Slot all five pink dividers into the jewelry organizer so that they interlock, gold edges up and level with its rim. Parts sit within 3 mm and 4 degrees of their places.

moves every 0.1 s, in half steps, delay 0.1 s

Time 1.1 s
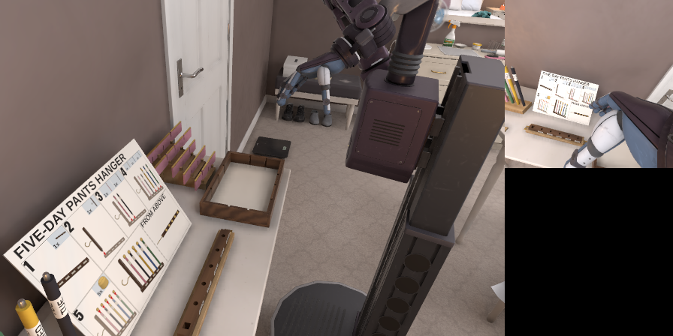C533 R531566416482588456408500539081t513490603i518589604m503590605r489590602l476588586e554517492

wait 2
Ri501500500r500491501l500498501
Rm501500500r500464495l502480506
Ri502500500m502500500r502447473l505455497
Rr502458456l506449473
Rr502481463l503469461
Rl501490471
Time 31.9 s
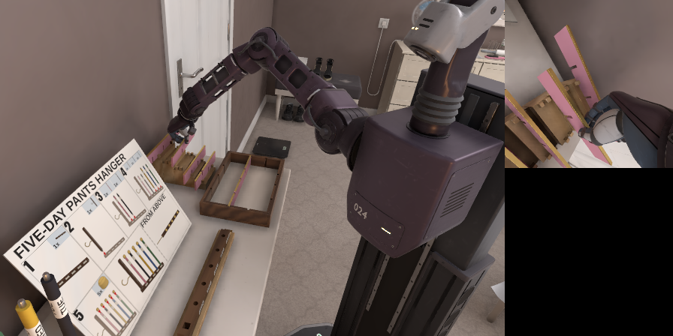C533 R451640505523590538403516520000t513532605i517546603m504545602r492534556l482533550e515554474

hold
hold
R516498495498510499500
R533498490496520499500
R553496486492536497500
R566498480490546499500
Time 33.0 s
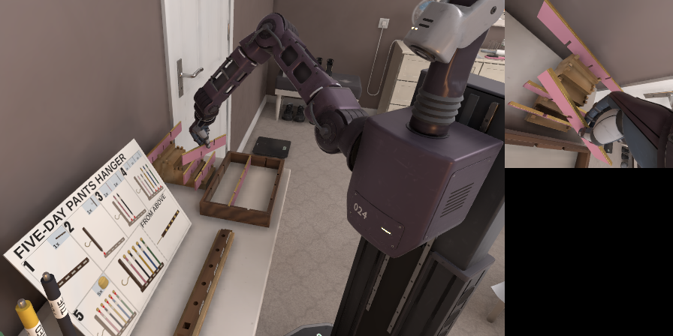C533 R473640499538592512426522564000t513532605i517546603m504545602r492534556l482533550e520544473

R587508472497574497500
R588514470499574497500e500488494
R585520472501572498500e496494494
R579528472502566501500
R570532475504560501500
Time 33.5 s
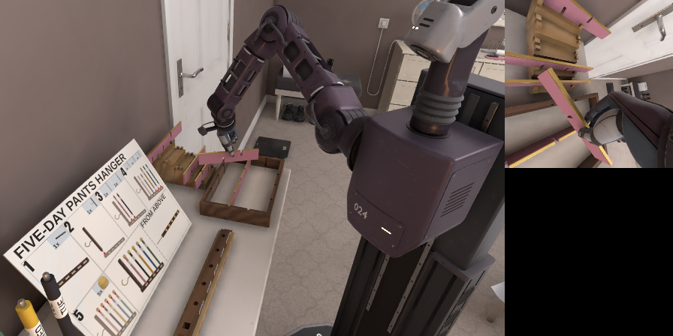C533 R494643492539591486475525594000t513532605i517546603m504545602r492534556l482533550e521540471

R556536479504552501500
R544536483504544501500
R527534488502530501500
R518528491502520501500
R508516494500510500500
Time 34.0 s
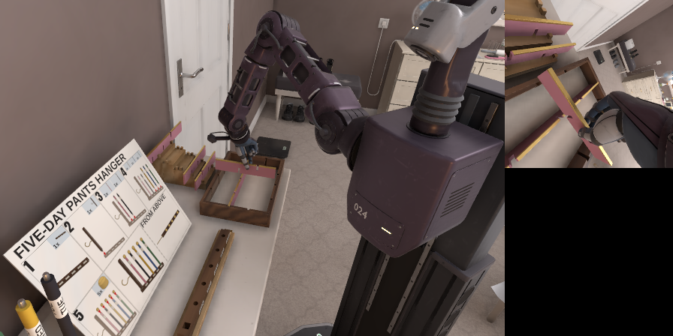C533 R506651487529592474514523596000t513532605i517546603m504545602r492534556l482533550e519544472

hold
hold
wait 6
R499498497
R497500497499498502500
R497502497
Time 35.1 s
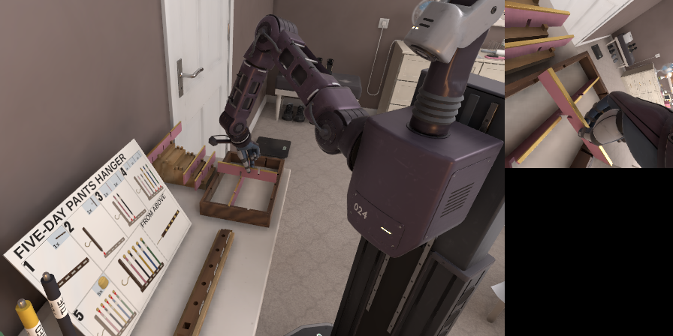C533 R507653486528592473518523596000t513532605i517546603m504545602r492534556l482533550e519545473

R499506497
R499510497
R501514498
R503512497
R506510496
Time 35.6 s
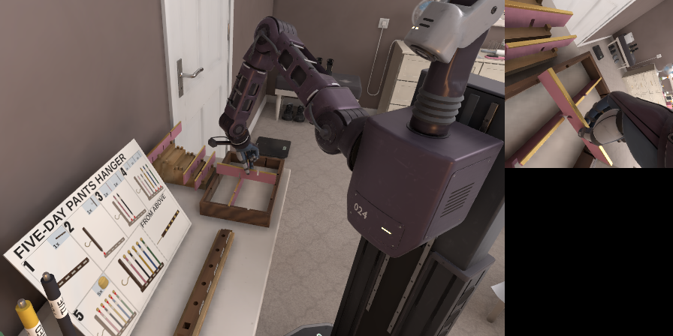C533 R506655486528592473517523596000t513532605i517546603m504545602r492534556l482533550e518547473

R505506497
R503508497
R498510499499500497500
R496510499499500496500
R496506499499500496500
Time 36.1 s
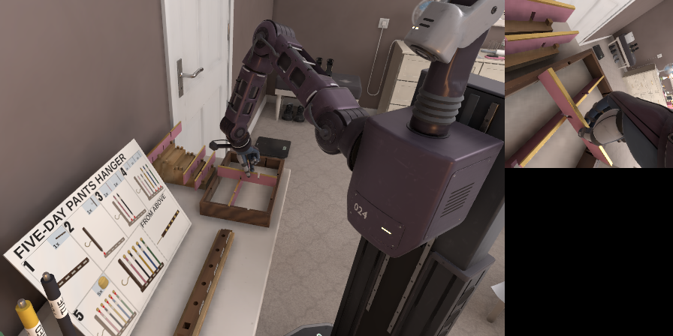C533 R507657486528592472517523596000t513532605i517546603m504545602r492534556l482533550e517549474

hold
hold
R499506497
R499512497501500498500
R499522497
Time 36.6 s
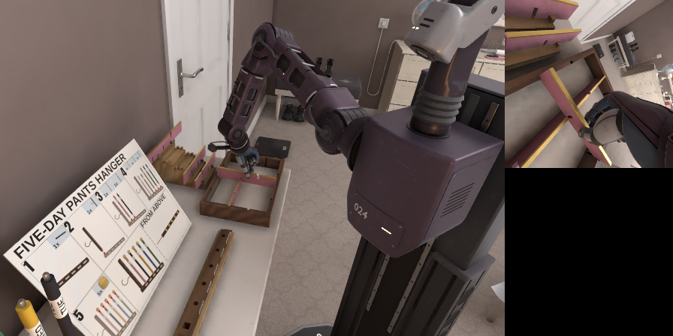C533 R507658486530591472518523596000t513532605i517546603m504545602r492534556l482533550e517550474

R498526499
R498530499
R499530497
R499522497
Ri500496499m500496499
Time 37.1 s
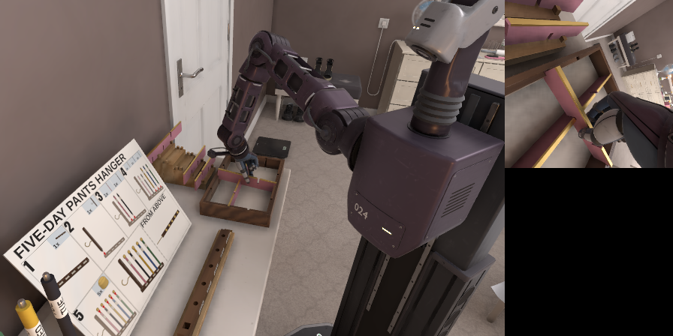C533 R507664486531591472518523596000t512532605i517545603m504544601r492534556l482533550e515556475

R501506496i501497500
hold
Ri500496499
Rt501506498i500498499m500498499
Rt499500500i499500500m501500500
Rt500498500i500502500m500502500
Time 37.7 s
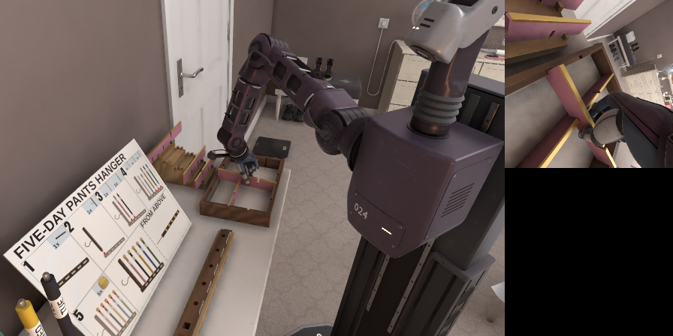C533 R507665486531591472518523596001t512531605i518545603m503544601r492534556l482533550e515557475

Rt500496500i500504500m499504501
hold
Rm500502500
Rt500497500i500501501m501502502
Ri501502501m501503502
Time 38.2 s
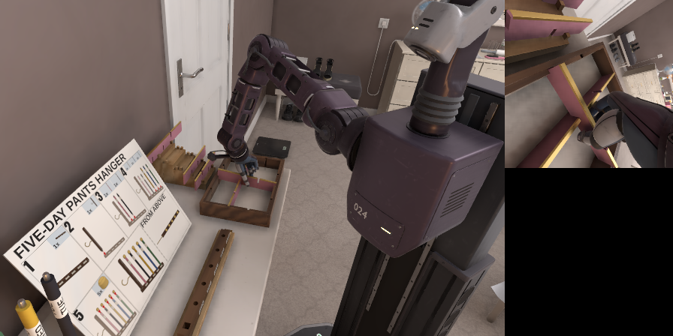C533 R507666486531591472518523596009t512527605i518549604m503547602r492534556l482533550e515557475

Rt501499499i501502501m502504502
Ri501502501m501504502
Ri501502501
Rm501501501
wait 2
R498484499
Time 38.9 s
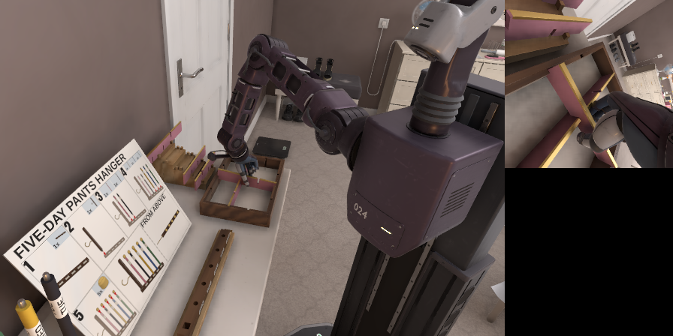C533 R507666486531591472518523596015t513526604i520553605m505553605r492534556l482533550e515557475

R496468499m500501500
R487454500
R478450501
R470456501
R468468500
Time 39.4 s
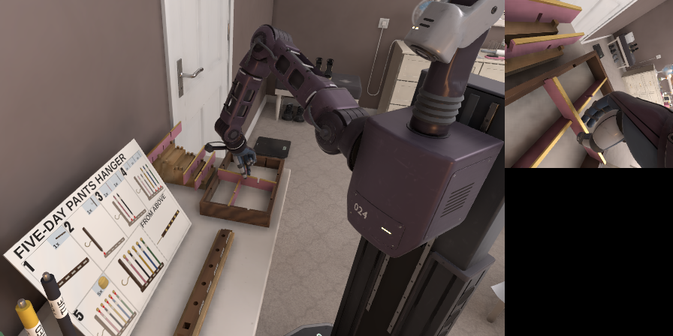C533 R504657487531591472518523596015t513526604i520553605m506553605r492534556l482533550e516551474

R475482498
R484490499
hold
hold
hold
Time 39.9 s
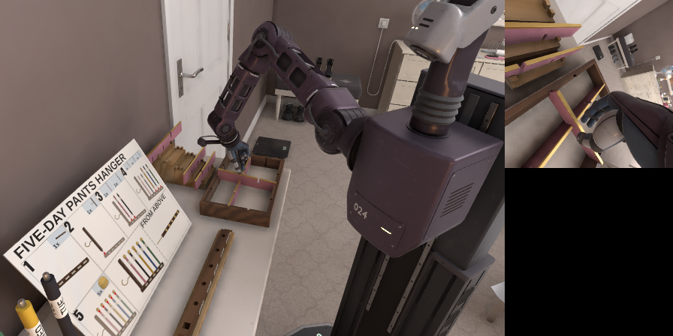C533 R500654487531591472518523596015t513526604i520553605m506554605r492534556l482533550e517550474

Rt500504500i500495500m500495500
hold
R501500498i500494500m500495500
Rt500503501i500494500m500495500
Rt500503501i500494500m500495500
Rt500504500m500494500
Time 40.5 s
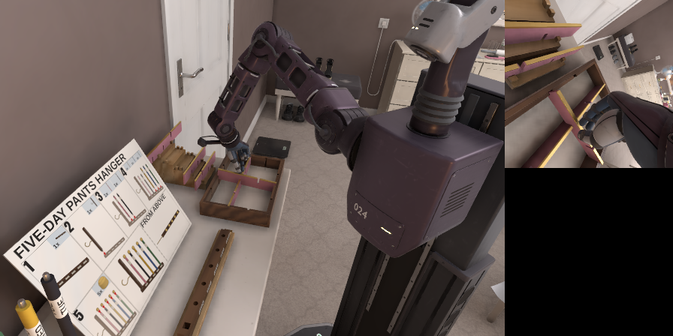C533 R500654487531591472518523596004t513530605i520545606m506547606r492534556l482533550e517550474

Rt500506500
R501500498t500505499i499497499m500498499
R501502498t500509497i498495498m499496498r500500498l501500498
Rt500510496
R499504497t500506498i499498499m500497499r500500497l501500498
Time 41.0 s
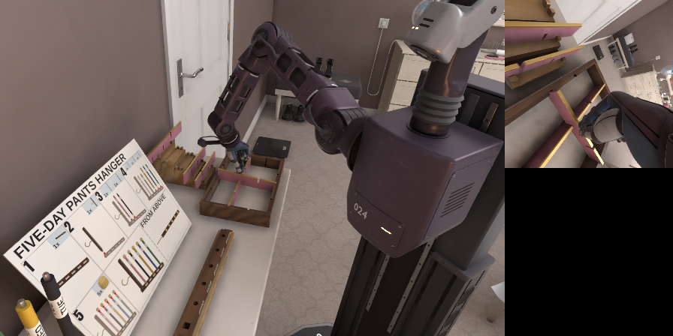C533 R500654487531591472518523596000t513535604i520541605m505542605r492534555l482533549e517550474

R499506496t501504499i500498499m500498499l500500498
R501508496r500500498l500500498
R501510498r500501498
R501510498l500501499
R501510498
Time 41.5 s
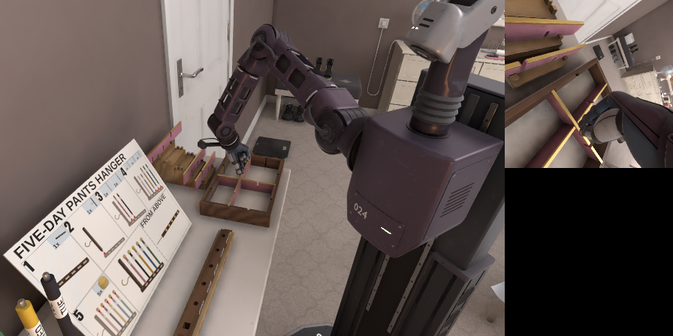C533 R499656487531591472518523596000t513535605i520542605m505542605r492534551l482533547e516551474

R501506498
R501504498
hold
hold
hold
R501478498t500503499i499499500m500499499
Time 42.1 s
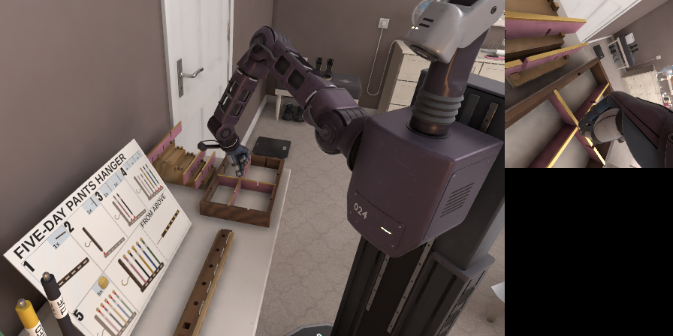C533 R499658487531591472518523596000t513535605i520542605m505542605r492535551l482534546e516553474

R499458497500498500500t500498500i500504501m500504500r500500502l500500501
R491456501504482499500t500492500i501509501m500509500l501499502
R482472504511462497500t500491500i501509499m500510500l500499503
R470488509518444497500i500510500r500500502
R460494512524434497500t500496500i500508499
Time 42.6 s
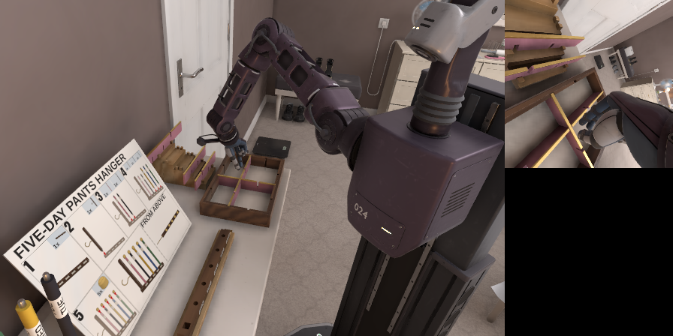C533 R497651488535592482503519598009t513528604i521548606m505551605r492534553l482533549e517548473

R458498511526430498500i499503499l500500501
R460500512528430499500r500500501
R462500513527430501500
R462500513527430501500r500499501
R461500510527430501500
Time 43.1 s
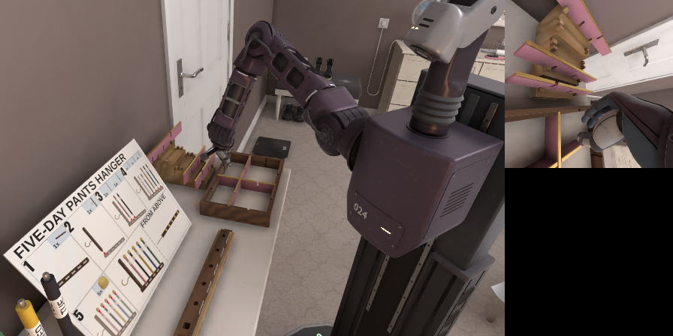C533 R487651493534590526444497583015t513526604i519553605m505553605r492534555l482533550e513550471

R461502510528430499500
R461502508528430499500
R461500510527430501500
R462500506523434501500
R465500505520440503500
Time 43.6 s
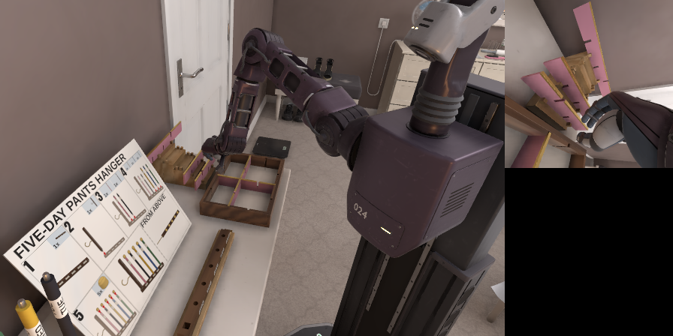C533 R478651497513582556411485542015t513526604i519553605m505553605r492533556l482533550e511553471

R470500503516450503500
R476500503513458504500
R484500499509470505500
R490500499507480504500
R494500498503490503500
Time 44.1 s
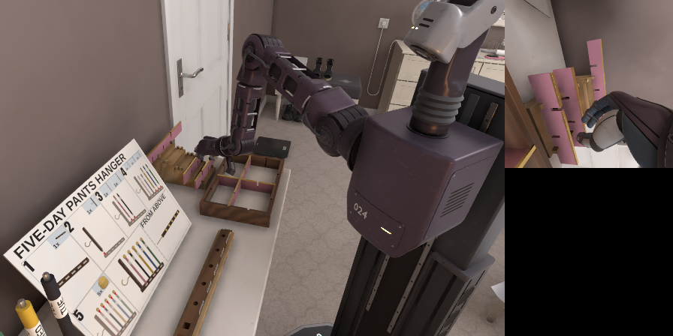C533 R471651498489574566402479507015t513526604i519553605m505553605r492533556l482533550e511556472

hold
hold
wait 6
R501512498
R500526500503500499500
R500540500
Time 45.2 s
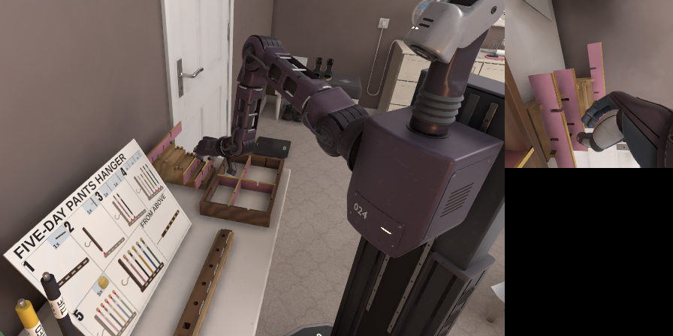C533 R470652498486574566402479504015t513526604i519553605m505553605r492533556l482533550e511559473

R500544500
R501538498
R501526498
R501514498
R501508498
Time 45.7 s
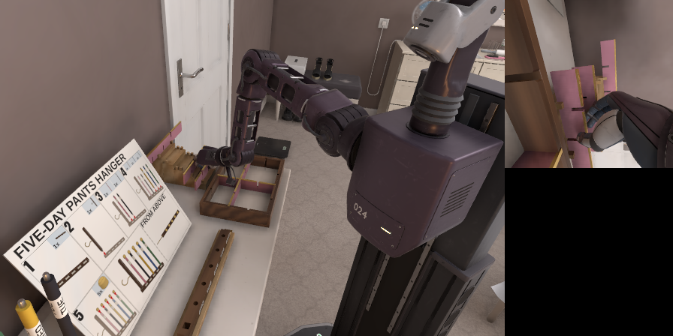C533 R470660498487573567402479503015t513526604i519553605m505553605r492533556l482533550e511566475

hold
hold
hold
Rt500506500i498497500m499497500
Rt501508499i499495499m499494497
Rt501509498i499494498m499494497
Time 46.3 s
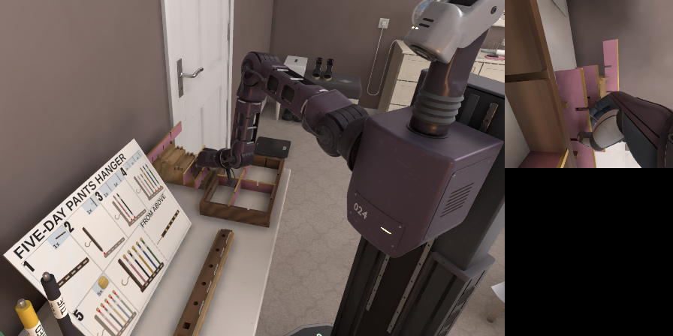C533 R470661498487573567402479503011t513528605i518552605m505551605r492533556l482533550e511567475

Rt501510498i499494498m499494497
Rt501509498i499495498m499494497
Rt500510498
Rt501513496i500495498m500494497
Rt501513495i500494498
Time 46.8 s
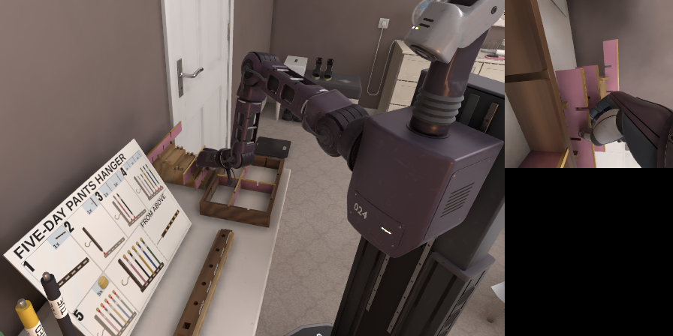C533 R470661498487573567402479503002t513533605i518547604m503547603r492533556l482533550e511567475

hold
Rm501494497
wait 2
R499488497499502497500
R499474497498504493500
R496456499497506482500
R496446499498508474500
